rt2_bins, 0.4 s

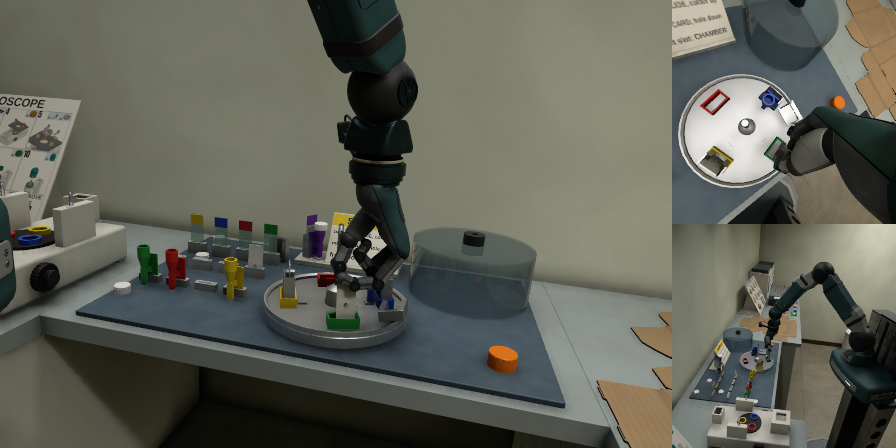R 378 -353 86, 4 57 -82, 0 -82 -57, 0, tips 16 47 119, 20 42 64, 5 41 112. Base. Camera -186 -270 313, 96 -12 -26, -10 -99 7

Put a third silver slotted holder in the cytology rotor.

0 128 128 126 128 128 128 255 135 130 128 128 128 128 128 130 130 128 128 128
